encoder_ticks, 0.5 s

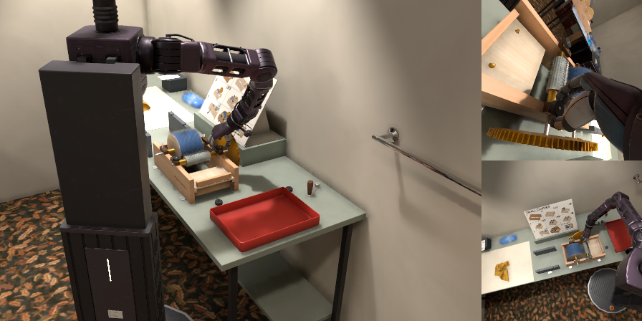R joints 74 61 -128 84 -18 31 32, 403 -269 130, 33 8 -94, -23 97 0, 30, tips 13 18 104, 20 61 105, 5 60 105, -8 34 56, -18 33 50. Torso joints 866. Base. Camera -1276 -477 963, 88 7 -47, 8 -100 1
2884,2741,590,3002,1840,2405,2409,30,13,18,104,20,61,105,5,60,105,-8,34,56,-18,33,50,866,0,0,2048

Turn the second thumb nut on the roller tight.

2884,2741,590,3001,1841,2406,2409,9,13,27,103,20,53,105,5,53,105,-8,34,54,-17,33,50,866,0,0,2048
